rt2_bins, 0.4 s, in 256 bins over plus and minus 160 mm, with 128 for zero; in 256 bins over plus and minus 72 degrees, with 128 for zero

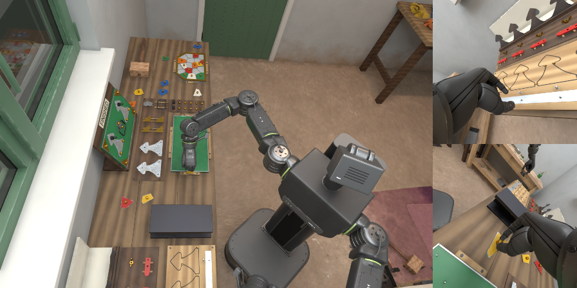R 284 -475 123, 1 -1 -100, 60 80 -1, 1, tips 12 29 105, 13 48 106, 6 37 54, -8 35 48, -18 35 44. L 577 23 141, 0 0 -100, -98 18 0, 10, tips 13 -24 105, 13 -56 105, 5 -36 62, -8 -34 56, -18 -33 50. Base. Camera 739 -10 1251, -46 -36 -81, -73 68 11

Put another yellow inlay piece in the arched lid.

0 124 129 119 129 128 131 255 128 128 128 128 128 128 128 128 128 128 128 128 128 128 128 128 128 128 128 128 128 223 128 128 128 128 128 128 128 128 128 128 128 128 128 128 128 128 128 128
